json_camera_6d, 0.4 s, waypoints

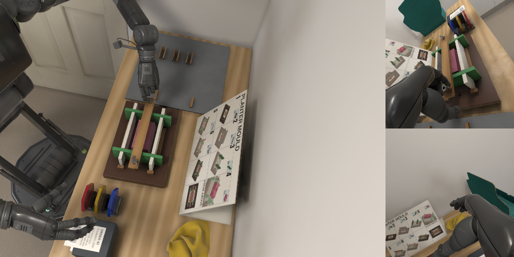R -277 181 748, 60 -25 76, 68 65 -32, 96, tips 15 -12 123, 21 106 124, 4 106 125, -13 107 122, -28 104 102. L -188 -145 1219, -10 48 87, -11 -87 47, 30, tips 15 -17 125, 15 -80 125, 6 -43 74, -10 -41 66, -22 -39 59. Base. Camera 1151, 10 -48 -87
{"right": {"position": [-0.277, 0.181, 0.748], "rotation": [0.416, -0.712, -0.566, 0.684, 0.655, -0.321], "gripper": 0.096, "thumb": [0.015, -0.012, 0.123], "index": [0.021, 0.106, 0.124], "middle": [0.004, 0.106, 0.125], "ring": [-0.013, 0.107, 0.122], "little": [-0.028, 0.104, 0.102]}, "left": {"position": [-0.188, -0.145, 1.219], "rotation": [-0.990, 0.049, -0.135, -0.108, -0.875, 0.473], "gripper": 0.030, "thumb": [0.015, -0.017, 0.125], "index": [0.015, -0.080, 0.125], "middle": [0.006, -0.043, 0.074], "ring": [-0.010, -0.041, 0.066], "little": [-0.022, -0.039, 0.059]}, "base": [0.000, 0.000, 0.000]}

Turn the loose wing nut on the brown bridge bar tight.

{"right": {"position": [-0.277, 0.181, 0.748], "rotation": [0.416, -0.712, -0.566, 0.684, 0.655, -0.321], "gripper": 0.096, "thumb": [0.015, -0.012, 0.123], "index": [0.021, 0.106, 0.124], "middle": [0.004, 0.106, 0.125], "ring": [-0.013, 0.107, 0.122], "little": [-0.028, 0.104, 0.102]}, "left": {"position": [-0.158, -0.156, 1.229], "rotation": [-0.989, 0.048, -0.138, -0.108, -0.876, 0.471], "gripper": 0.027, "thumb": [0.015, -0.017, 0.125], "index": [0.015, -0.075, 0.125], "middle": [0.006, -0.043, 0.074], "ring": [-0.010, -0.041, 0.065], "little": [-0.021, -0.039, 0.058]}, "base": [0.000, 0.000, 0.000]}
